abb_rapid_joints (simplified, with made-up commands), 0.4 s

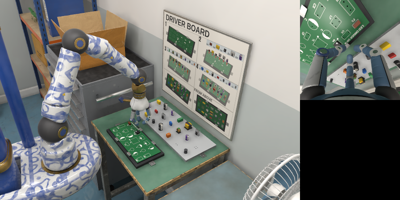R joints -36 24 -25 115 14 44 -21, 453 109 53, 0 0 -100, 91 41 0, 22, tips 0 -20 146, 16 9 145, -16 9 145. Torso joints 469. Base. Camera 92 -901 879, 32 77 -55, 92 -38 -1
MoveAbsJ [-36.1,23.9,-24.8,114.8,14.3,44.2,-21.3], v10, fine, tool0;
g_MoveTo 22.1;
Set_thumb [0.0,-19.7,146.0];
Set_index [16.4,9.4,145.5];
Set_middle [-16.3,8.9,145.3];
Set_torso [468.7];
Set_base [0.0,0.0,0.0];

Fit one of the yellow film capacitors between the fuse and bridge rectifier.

MoveAbsJ [-31.0,35.9,-13.9,92.0,10.4,52.9,-45.2], v300, fine, tool0;
g_MoveTo 23.0;
Set_thumb [0.0,-19.5,147.1];
Set_index [17.2,10.3,146.6];
Set_middle [-17.0,9.9,146.4];
Set_base [0.0,0.1,0.0];
